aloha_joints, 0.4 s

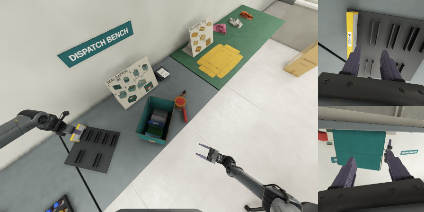R joints 1 44 -66 48 24 76 27, 278 -305 41, 41 91 -7, -89 38 -25, 64. L joints 83 73 -121 78 -52 6 -96, 388 586 159, 0 -1 -100, -23 -97 1, 42. Torso joints 675. Base. Head 0 64. Camera 222 0 916, 44 0 -90, 0 -100 0
[1.445, 1.278, -2.116, 1.365, -0.911, 0.096, -1.671, 0.45, 0.024, 0.773, -1.159, 0.838, 0.414, 1.335, 0.463, 0.68, 0.675, 0.000, 0.000, 0.000, -0.001, 1.120]

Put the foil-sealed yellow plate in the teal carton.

[1.365, 1.243, -2.128, 1.146, -0.844, 0.224, -1.765, 0.45, 0.024, 0.772, -1.159, 0.837, 0.414, 1.335, 0.463, 0.68, 0.674, 0.000, 0.000, 0.000, -0.001, 1.120]
